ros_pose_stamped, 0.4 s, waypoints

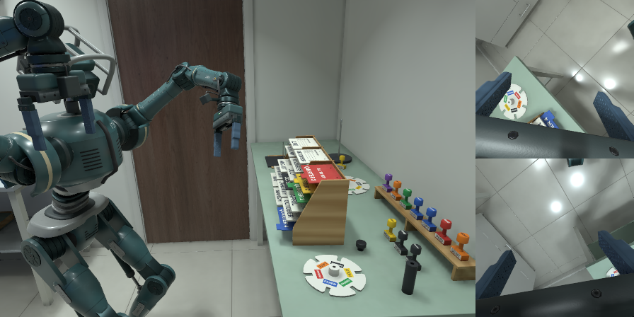R 356 -323 447, 0 0 -100, 0 100 0, 110. L 548 32 319, 10 -52 -85, -71 56 -43, 110. Base. Camera 878 -765 594, -33 88 -33, 94 33 -4
right_pose: {position: {x: 0.3564, y: -0.3228, z: 0.4472}, orientation: {x: 0.000, y: 1.000, z: 0.000, w: 0.000}}
right_gripper: {position: 0.1100}
left_pose: {position: {x: 0.5478, y: 0.0325, z: 0.3191}, orientation: {x: 0.384, y: -0.881, z: 0.269, w: 0.062}}
left_gripper: {position: 0.1100}
base: {forward: 0.0000, left: 0.0000, turn_left: 0.000}

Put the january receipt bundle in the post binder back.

right_pose: {position: {x: 0.3563, y: -0.3227, z: 0.4473}, orientation: {x: 0.000, y: 1.000, z: 0.000, w: 0.000}}
left_pose: {position: {x: 0.5682, y: 0.0538, z: 0.2577}, orientation: {x: 0.620, y: -0.647, z: 0.410, w: 0.172}}
base: {forward: -0.0002, left: 0.0001, turn_left: 0.000}
